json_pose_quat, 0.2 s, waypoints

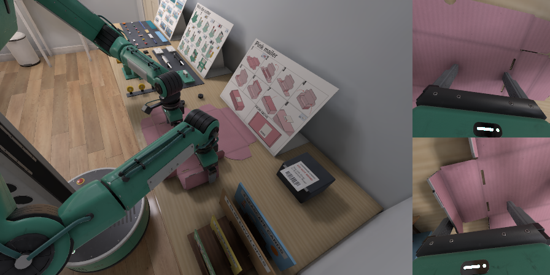R 563 -275 24, 11 8 -99, -13 99 6, 110. L 502 -67 15, 0 0 -100, -13 99 0, 99. Base. Camera 422 -621 569, 26 63 -74, 94 -32 5
{"right": {"position": [0.563, -0.275, 0.024], "rotation": [0.056, -0.061, 0.996, 0.036], "gripper": 0.110}, "left": {"position": [0.502, -0.067, 0.015], "rotation": [0.001, -0.066, 0.998, 0.001], "gripper": 0.099}, "base": [0.000, 0.000, 0.000]}

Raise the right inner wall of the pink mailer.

{"right": {"position": [0.562, -0.266, 0.037], "rotation": [0.080, -0.060, 0.993, 0.067], "gripper": 0.109}, "left": {"position": [0.502, -0.067, -0.001], "rotation": [0.003, -0.067, 0.998, 0.005], "gripper": 0.100}, "base": [0.000, 0.000, 0.001]}
